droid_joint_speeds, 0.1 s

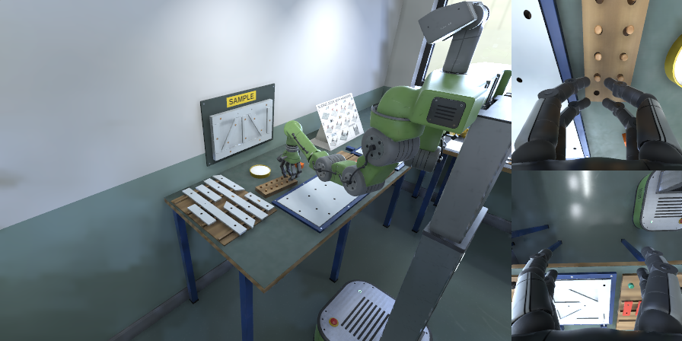R joints 80 -20 94 39 120 148 -50, 149 -602 129, 0 0 -100, 0 100 0, 126, tips 18 -74 147, 18 74 147, -18 74 147, -18 -74 147. L joints -21 23 39 42 133 130 -33, 583 4 54, 0 0 -100, 99 -12 0, 19, tips 18 18 146, 18 -18 147, -18 -17 147, -18 17 147. Torso joints 683. Base. Camera -185 959 809, 63 -59 -51, -68 -73 0

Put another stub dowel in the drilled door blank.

[0.00, 0.00, 0.00, 0.00, 0.00, 0.00, 0.00, 0.00, 0.000, 0.000, 0.000, 0.000, 0.000, 0.000, 0.000, 0.000, 0.000, 0.000, 0.000, 0.000, 0.00, 0.02, -0.15, 0.02, 0.11, -0.17, 0.11, 0.85, 0.000, 0.000, 0.000, 0.000, 0.000, 0.000, 0.000, 0.000, 0.000, 0.000, 0.000, 0.000, 0.000, 0.000, 0.000, 0.00]
